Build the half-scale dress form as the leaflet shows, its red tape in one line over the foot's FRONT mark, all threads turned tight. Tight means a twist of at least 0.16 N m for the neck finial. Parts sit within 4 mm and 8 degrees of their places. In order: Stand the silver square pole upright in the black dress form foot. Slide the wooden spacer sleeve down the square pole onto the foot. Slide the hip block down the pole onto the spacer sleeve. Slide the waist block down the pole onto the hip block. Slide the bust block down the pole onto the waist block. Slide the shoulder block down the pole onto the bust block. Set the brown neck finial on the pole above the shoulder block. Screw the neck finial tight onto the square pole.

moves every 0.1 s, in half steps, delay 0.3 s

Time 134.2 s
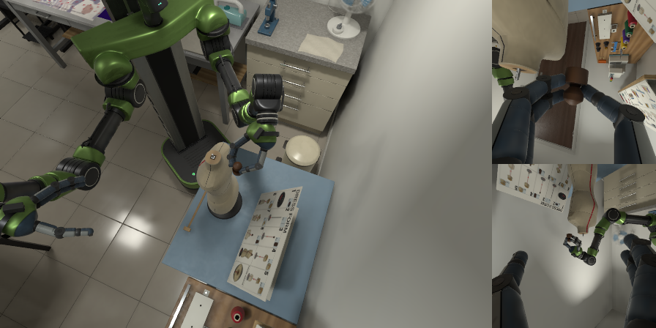C565 R403647292582547534458509590126t500427646i512572647m488571647e361695334 L496661326440557443571505430017t500517644i512482646m488483646e503706406

L472496520
L492498509501504502500
Lt500482493i500520491
hold
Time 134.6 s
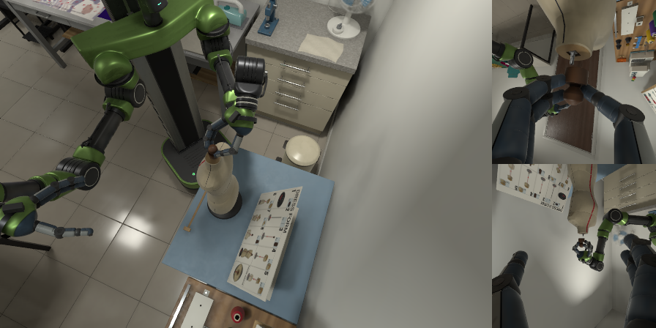C565 R403647292582547534458509590126t500427646i512572647m488571647e361695334 L480655336434558452562505421017t500517644i512482646m488483646e498703404

hold
L499500503502500499500
L500504504506500499500
L500510504
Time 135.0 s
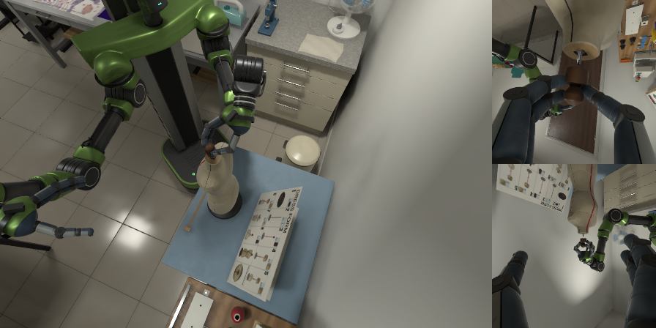C565 R403647292582547534458509590126t500427646i512572647m488571647e361695334 L479655336433558453560506420017t500517644i512482646m488484646e497703404

L500514504
L502516503502500499500
L502514503
hold
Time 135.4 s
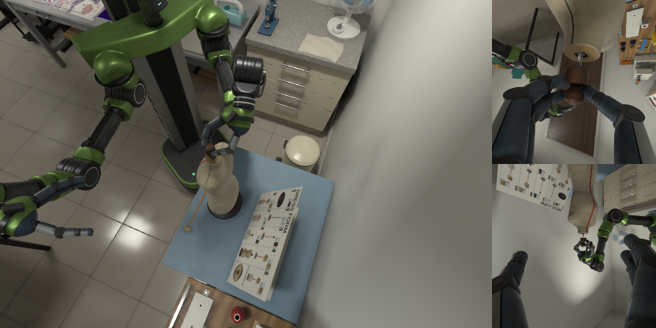C565 R403647292582547534458509590126t500427646i512572647m488571647e361695334 L479656336433559455560507421017t500518644i512482646m488484646e497703404

L499504503
hold
hold
L500498504
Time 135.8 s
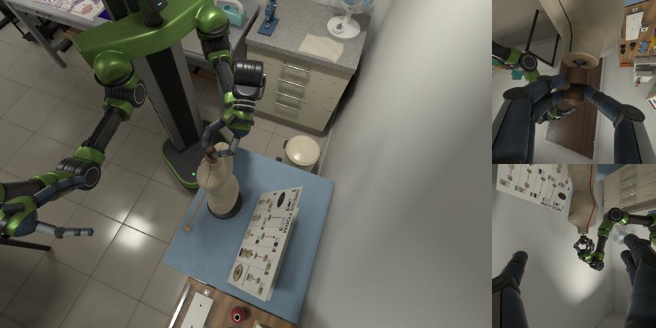C565 R403647292582547534458509590126t500427646i512572647m488571647e361695334 L479659336434560455560508421017t500518644i512482645m488484646e497705404

hold
hold
hold
L501498506
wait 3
L500504504
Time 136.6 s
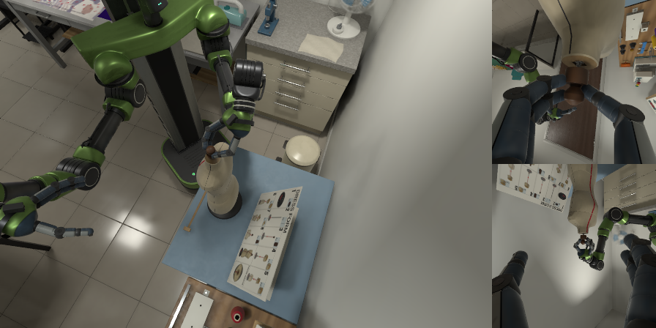C565 R403647292582547534458509590126t500427646i512572647m488571647e361695334 L479659336434560455560508421017t500518644i512482645m488484646e497705404

L500508504
L500512504
L501510502500504500500
L503506501500528500500
L503504498500554500500
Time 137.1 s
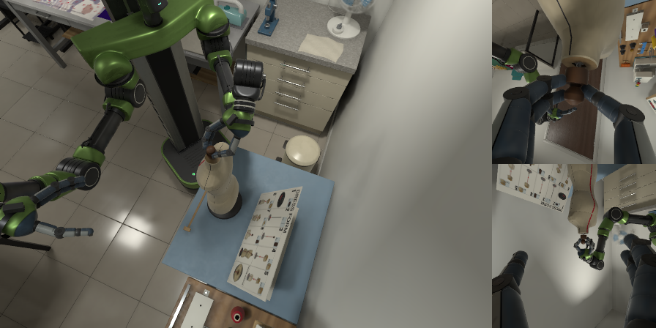C565 R403647292582547534458509590126t500427646i512572647m488571647e361695334 L479660337434560455560508421017t500518644i512482645m488484646e497706404

L506504494502580499500
L507504492503596501500
L505502493501596502500
L503502496501582502500
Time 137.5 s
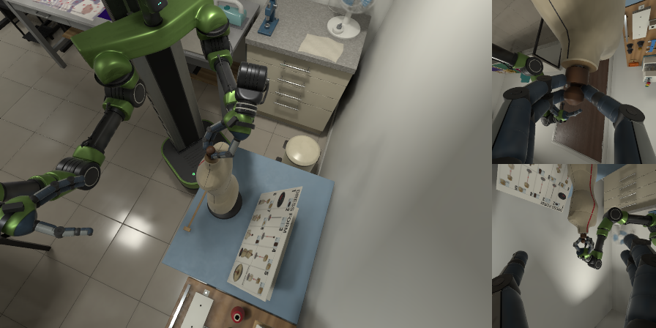C565 R403647292582547534458509590126t500427646i512572647m488571647e361695334 L479660337429560464550507414017t500517644i512483645m488484646e499705405

L501502497499568503500t500482493i500518492m500515494
L500502500500548500500t500491498i500509497m500508498
L501502502500528500500t500501500i500500501m500500501
L500502504500512500500t500502500i500498500m500498500
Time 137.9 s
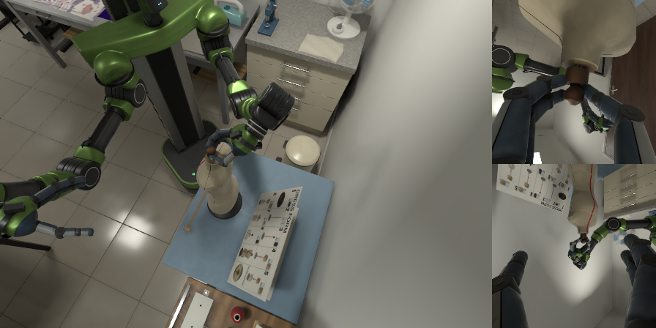C565 R403647292582547534458509590126t500427646i512572647m488571647e361695334 L479660336421561505500508400017t500517644i512482645m488484646e503689406

Lt500503500i500498500m500498500
Lt500503500i500497499m500497499
Lt500503500
hold
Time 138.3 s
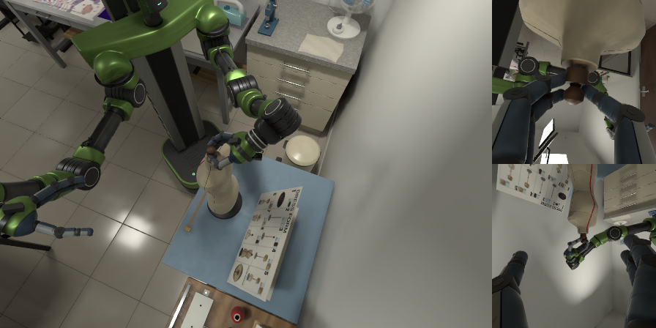C565 R403647292582547534458509590126t500427646i512572647m488571647e361695334 L480660336423560522478508403020t500519644i512481646m488483647e502675407

Lm500499500
Lt500501500
hold
Lt500499500
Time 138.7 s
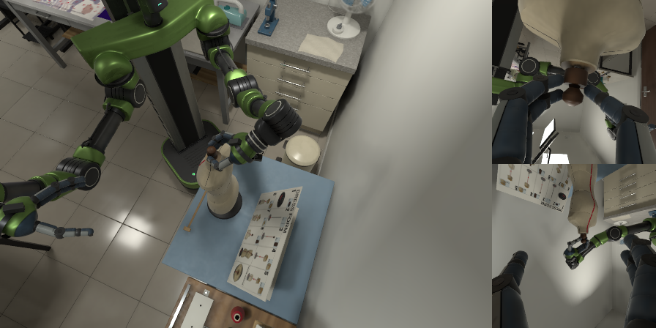C565 R403647291582547534458509590126t500427646i512572647m488571647e361695334 L480661336423560522478508403027t500523644i512478645m488480646e502675407

Lt500499500
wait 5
L499500507
hold
hold
hold
L505496504492488511500
L508494507486472520500
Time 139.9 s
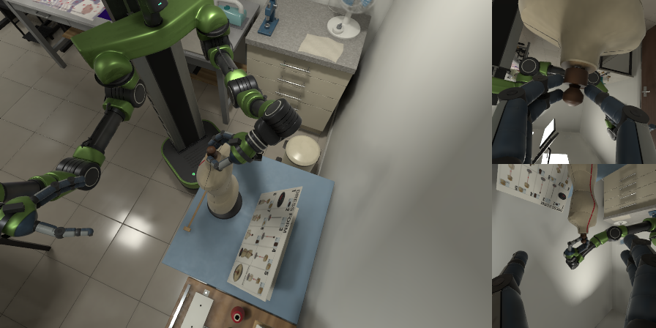C565 R403647292582547534458509590126t500427646i512572647m488571647e361695334 L480661336423560522478508403027t500523644i512478645m488479646e502676407

L510496510487452521500m500498500
L507498517491434517500t500501501i500499501m500497501
L499500519494418515500t500502501i500498501
L493500520494404515500t500503501m500498500
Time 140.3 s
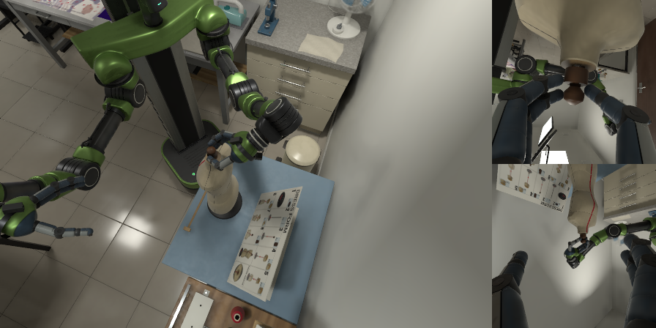C565 R403647292582547534458509590126t500427646i512572647m488571647e361695334 L480660336420557516483504401027t500522644i512478645m488479646e504683407

L489500518493392516500m500498500
L487498517491384517500
L487498517489382513500
L487498514486386512500
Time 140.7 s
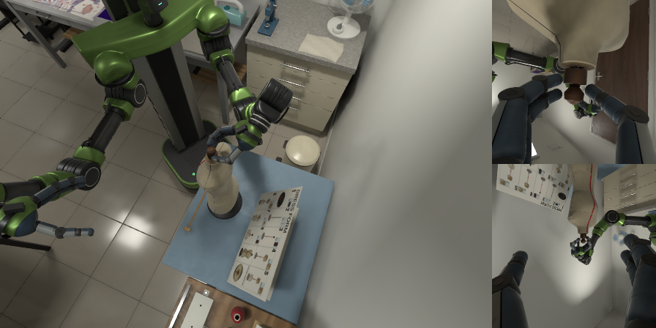C565 R403647292582547534458509590126t500427646i512572647m488571647e361695334 L481661337417550476527500404030t500524645i512477646m488477647e506707407

L486498512487390510500
L485500511488392507500
L484500509488394502500
L482502505487392501500
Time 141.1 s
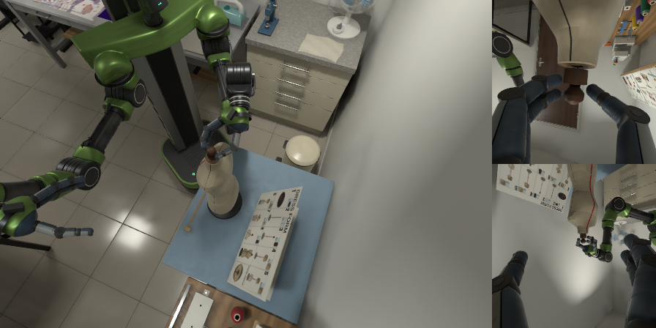C565 R403647292582547534458509590126t500427646i512572647m488571647e361695334 L479660337447541426581500442032t500525645i512476646m488476647e491722405

L483502503487388498500
L481502499488386495500
L480500497488392491500
L482498496490404490500
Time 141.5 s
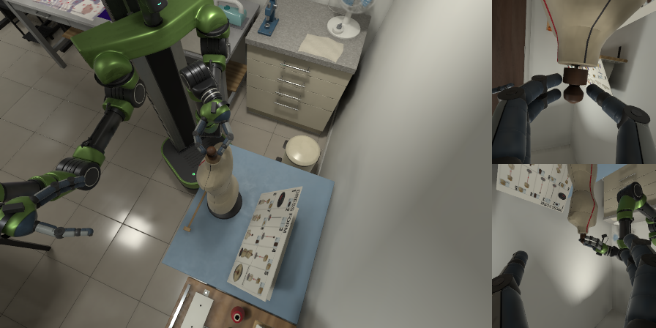C565 R403647292582547534458509590126t500427646i512572647m488571647e361695334 L479660337499532405600501500033t500525645i512476646m488475647e463727405

L486496496491420489500
L492496498495438491500t500495500i500506500m500506500
L496496500497462495500t500493500i500505500
Lt500493498i500506499m500506499
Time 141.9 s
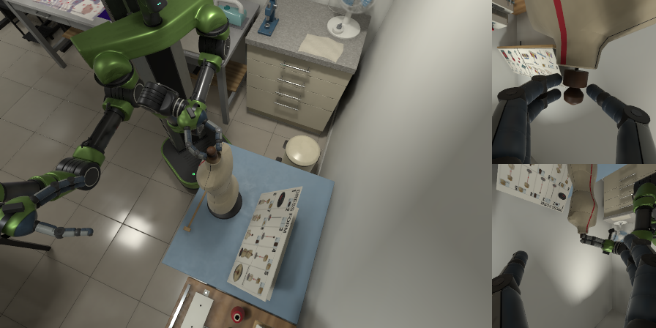C565 R403647292582547534458509590126t500427646i512572647m488571647e361695334 L477661337556525421582501558033t500525645i512476646m488475647e443724408

Lt500501500i500501500m500504500
L500498504500504500500t500502500i500499500m500505500
L501498506500522500500i500499500
L505500509500542500500m500505500
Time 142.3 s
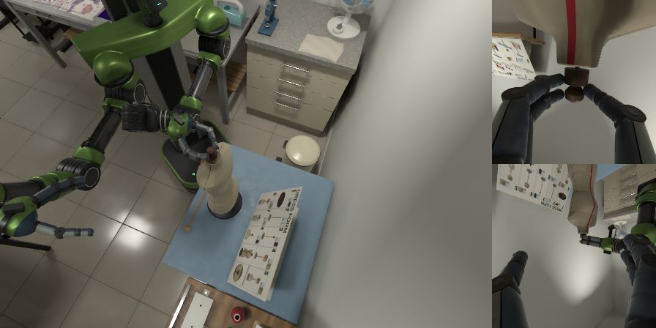C565 R403647291582547534458509590126t500427646i512572647m488571647e361695334 L477661337576521439562500578024t500521645i512479647m488480647e440717407

L509500511500564500500t500492497i500507498m500505498
L512500514500580500500t500485495i500512497m500509496
L514500513500596500500t500480492i500515495m500513494
L516498512497604499500t500482493i500514495m500516493
